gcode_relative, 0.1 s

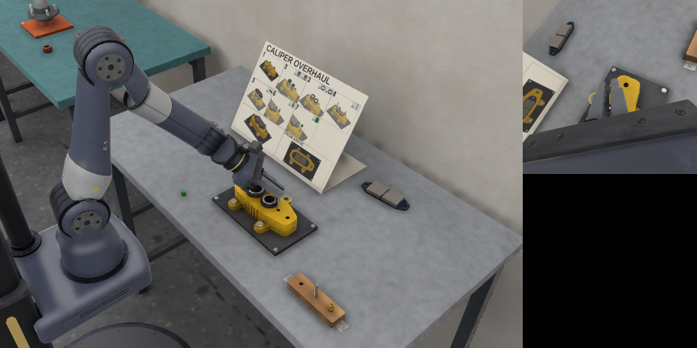R 493 -185 123, 52 -56 -64, -74 -67 -1, 6. Base. Camera -194 -954 1043, 49 59 -64, 77 -63 0

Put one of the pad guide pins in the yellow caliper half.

G91 G1 X0.0 Y0.0 Z0.0 A0.0 B0.0 C0.0 S0.3
